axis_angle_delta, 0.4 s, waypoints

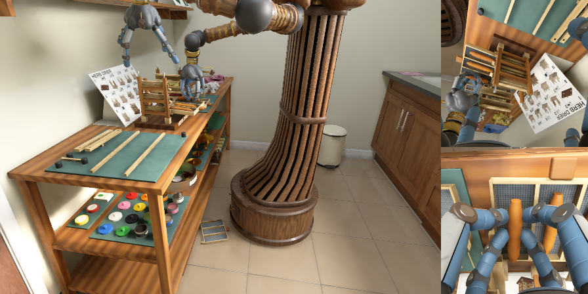R 530 75 923, 4 -2 -100, 86 52 3, 27, tips 0 -23 178, 26 1 178, 2 23 178, -23 -2 177. L 674 405 1182, 5 -25 -97, 56 81 -18, 180, tips 0 100 179, 146 0 157, 0 -99 179, -145 0 158. Base. Camera 427 1475 1302, -3 -90 -44, -100 4 0

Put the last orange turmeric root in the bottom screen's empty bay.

right position: 0.1 -0.1 -0.8; rotation: -0.04 -0.04 1.00 1.0; gripper: 1.2; thumb: 0.0 0.2 0.0; index: -0.6 -0.5 -0.2; middle: -0.6 -0.7 -0.4; ring: 0.6 0.6 -0.3
left position: 0.0 0.0 0.0; gripper: 18.0; thumb: 0.0 0.0 0.0; index: 0.0 0.0 0.0; middle: 0.0 0.0 0.0; ring: 0.0 0.0 0.0
base: 0.0 0.0 0.0
